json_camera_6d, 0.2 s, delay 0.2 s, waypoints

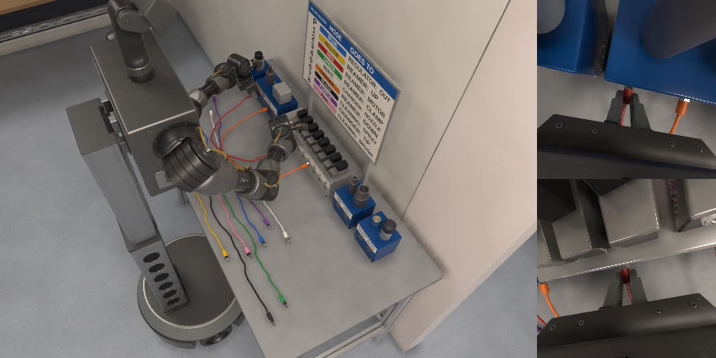R 81 -144 1793, 18 23 96, 44 85 -29, 13. L -66 -377 1957, 27 43 86, 46 73 -51, 14. Base. Camera 1437, 0 -58 -82
{"right": {"position": [0.081, -0.144, 1.793], "rotation": [0.878, -0.476, -0.055, 0.442, 0.849, -0.291], "gripper": 0.013}, "left": {"position": [-0.066, -0.377, 1.957], "rotation": [0.847, -0.532, 0.001, 0.460, 0.730, -0.505], "gripper": 0.014}, "base": [0.000, 0.000, 0.000]}

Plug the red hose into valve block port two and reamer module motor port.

{"right": {"position": [0.081, -0.144, 1.792], "rotation": [0.881, -0.469, -0.061, 0.434, 0.852, -0.293], "gripper": 0.022}, "left": {"position": [-0.068, -0.378, 1.955], "rotation": [0.846, -0.533, 0.016, 0.468, 0.727, -0.502], "gripper": 0.023}, "base": [0.000, 0.000, 0.000]}
